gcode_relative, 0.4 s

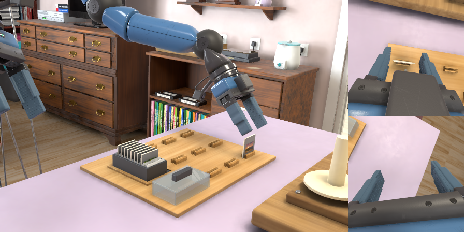R 586 -229 207, 59 2 -81, 44 -85 30, 94. L 731 280 87, 64 -5 -76, -8 -100 0, 59. Camera 1096 -549 378, -56 78 -30, 81 59 4

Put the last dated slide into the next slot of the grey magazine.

T1 G91 G1 X0.0 Y-0.1 Z0.0
T2 G91 G1 X0.1 Y0.0 Z-19.2 A0.1 B-0.5 C0.0 S46.3
